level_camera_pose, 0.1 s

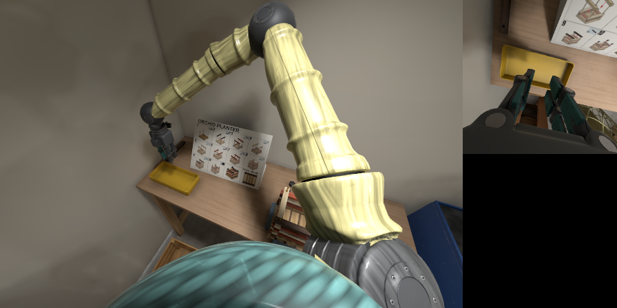R -299 584 554, 1 100 0, 90 -1 -44, 31. Base. Head -27 46. Camera 782, 0 72 69, 100 0 0
R425646389501600500590499456031 B500500500 E500500

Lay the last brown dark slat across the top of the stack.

R426646388500600500590500456031 B511500519
